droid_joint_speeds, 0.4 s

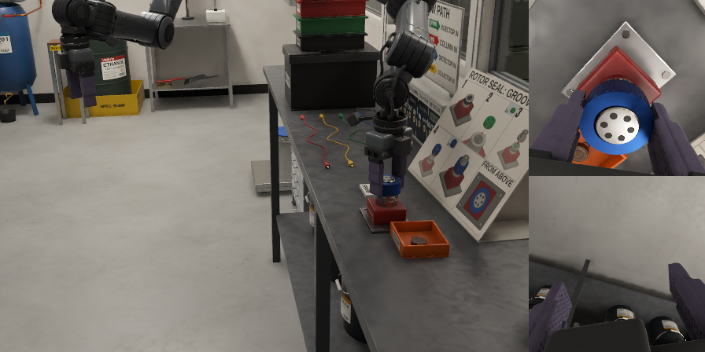R joints 34 -15 -33 74 20 -111 17, 533 44 222, 0 0 -100, 0 -100 0, 94. L joints -50 46 49 83 -78 -25 140, 106 674 85, 0 0 -100, -100 -7 0, 57. Torso joints 757. Base. Camera 1019 1577 602, -52 -78 -36, -83 56 -2

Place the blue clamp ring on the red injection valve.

[0.00, 0.00, 0.00, 0.00, 0.00, 0.00, 0.00, 0.00, 0.04, -0.01, -0.08, -0.06, 0.07, -0.01, -0.06, 0.50, 0.000, 0.000, 0.000, 0.000]
